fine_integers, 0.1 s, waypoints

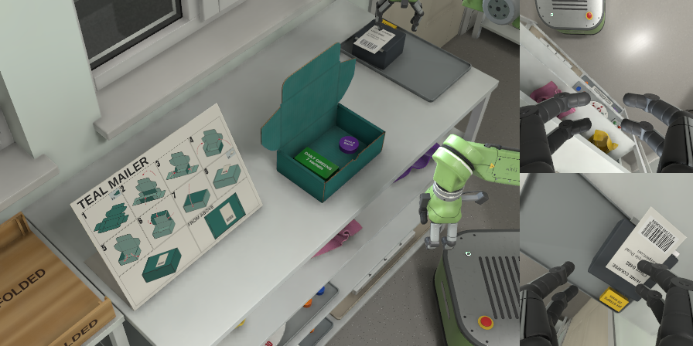R 420 -529 123, -1 1 -100, 100 -8 -1, 82, tips 19 -49 147, 18 49 147, -18 49 147, -18 -49 147. L 453 251 139, 0 0 -100, 0 100 0, 37, tips 18 27 131, 18 -26 131, -18 -26 131, -18 27 131. Base. Camera 844 1121 1370, 0 -65 -76, -100 1 0
42017,-52851,12323,-22959,-21257,-48,8203,1893,-4911,14658,1842,4892,14664,-1842,4895,14670,-1842,-4892,14682,45347,25138,13943,3,-31377,30,3689,1842,2658,13085,1842,-2631,13063,-1842,-2624,13055,-1842,2657,13060,0,0,0

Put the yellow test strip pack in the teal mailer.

41940,-59851,12323,-26720,-16555,22,8250,1891,-4935,14658,1842,4923,14663,-1842,4925,14669,-1842,-4926,14681,45349,25201,13938,0,-31422,8,3651,1842,2656,13085,1842,-2683,13071,-1842,-2632,13047,-1842,2665,13052,-33,-94,-2
